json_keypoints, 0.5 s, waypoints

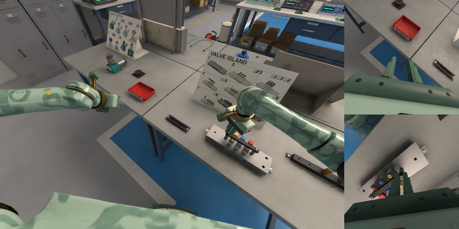R 471 -201 91, 0 0 -100, 83 55 0, 9. L 502 320 177, 64 1 -77, 0 -100 -1, 30. Base. Camera 136 12 600, 61 9 -78, 15 -99 0
{"right": {"points": [471.9, -200.9, 211.2, 459.3, -209.1, 91.3, 483.4, -193.1, 91.1]}, "left": {"points": [424.4, 319.8, 268.4, 501.8, 295.3, 176.5, 501.7, 345.7, 176.8]}, "base": [0.0, 0.0, 0.000]}

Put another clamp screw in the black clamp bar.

{"right": {"points": [472.4, -201.9, 209.8, 451.3, -210.1, 89.9, 492.2, -193.9, 89.7]}, "left": {"points": [424.9, 319.1, 268.3, 502.3, 294.9, 176.3, 502.1, 345.3, 176.7]}, "base": [0.0, -0.1, 0.000]}
